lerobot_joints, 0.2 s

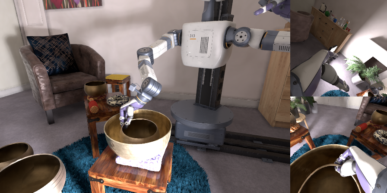R joints 72 0 -98 49 -137 83 -25, 705 -46 393, 43 16 -89, 10 -99 -13, 0, tips 14 39 124, 21 51 126, 4 57 125, -13 55 122, -29 50 109. L joints 5 83 37 141 50 -94 135, 455 406 856, 89 -22 -39, -22 -97 3, 96, tips 15 12 123, 21 -106 124, 4 -106 125, -13 -107 122, -28 -104 102. Torso joints 278. Base. Camera 1132 498 781, -68 -65 -33, -69 72 -1
{"right_j1.pos": 72.1, "right_j2.pos": -0.3, "right_j3.pos": -97.6, "right_j4.pos": 49.2, "right_j5.pos": -136.8, "right_j6.pos": 82.9, "right_j7.pos": -25.2, "right_grip.pos": 0, "right_thumb_x.pos": 14.0, "right_thumb_y.pos": 39.1, "right_thumb_z.pos": 123.5, "right_index_x.pos": 21.0, "right_index_y.pos": 50.5, "right_index_z.pos": 125.7, "right_middle_x.pos": 4.1, "right_middle_y.pos": 56.8, "right_middle_z.pos": 124.6, "right_ring_x.pos": -12.8, "right_ring_y.pos": 55.4, "right_ring_z.pos": 121.7, "right_little_x.pos": -28.8, "right_little_y.pos": 49.7, "right_little_z.pos": 108.8, "left_j1.pos": 5.0, "left_j2.pos": 82.5, "left_j3.pos": 36.6, "left_j4.pos": 140.6, "left_j5.pos": 50.1, "left_j6.pos": -93.9, "left_j7.pos": 135.5, "left_grip.pos": 100, "left_thumb_x.pos": 15.0, "left_thumb_y.pos": 12.0, "left_thumb_z.pos": 123.1, "left_index_x.pos": 21.1, "left_index_y.pos": -105.6, "left_index_z.pos": 124.2, "left_middle_x.pos": 4.0, "left_middle_y.pos": -106.2, "left_middle_z.pos": 125.3, "left_ring_x.pos": -12.6, "left_ring_y.pos": -106.9, "left_ring_z.pos": 121.5, "left_little_x.pos": -28.1, "left_little_y.pos": -104.4, "left_little_z.pos": 102.2, "t1.pos": 278.1, "forward.pos": 0.0, "left.pos": 0.0, "turn_left.pos": 0.0}

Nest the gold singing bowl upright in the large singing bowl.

{"right_j1.pos": 71.3, "right_j2.pos": 0.1, "right_j3.pos": -97.3, "right_j4.pos": 49.1, "right_j5.pos": -136.6, "right_j6.pos": 81.4, "right_j7.pos": -25.0, "right_grip.pos": 0, "right_thumb_x.pos": 25.6, "right_thumb_y.pos": 73.2, "right_thumb_z.pos": 105.5, "right_index_x.pos": 18.9, "right_index_y.pos": 29.3, "right_index_z.pos": 115.3, "right_middle_x.pos": 4.3, "right_middle_y.pos": 48.3, "right_middle_z.pos": 120.9, "right_ring_x.pos": -11.7, "right_ring_y.pos": 47.9, "right_ring_z.pos": 118.7, "right_little_x.pos": -27.7, "right_little_y.pos": 48.7, "right_little_z.pos": 108.5, "left_j1.pos": 5.0, "left_j2.pos": 82.3, "left_j3.pos": 36.8, "left_j4.pos": 140.7, "left_j5.pos": 50.1, "left_j6.pos": -94.1, "left_j7.pos": 135.3, "left_grip.pos": 100, "left_thumb_x.pos": 15.0, "left_thumb_y.pos": 12.0, "left_thumb_z.pos": 123.1, "left_index_x.pos": 21.1, "left_index_y.pos": -105.6, "left_index_z.pos": 124.2, "left_middle_x.pos": 4.0, "left_middle_y.pos": -106.2, "left_middle_z.pos": 125.3, "left_ring_x.pos": -12.6, "left_ring_y.pos": -106.9, "left_ring_z.pos": 121.5, "left_little_x.pos": -28.1, "left_little_y.pos": -104.4, "left_little_z.pos": 102.2, "t1.pos": 278.5, "forward.pos": -0.1, "left.pos": 0.1, "turn_left.pos": 0.0}
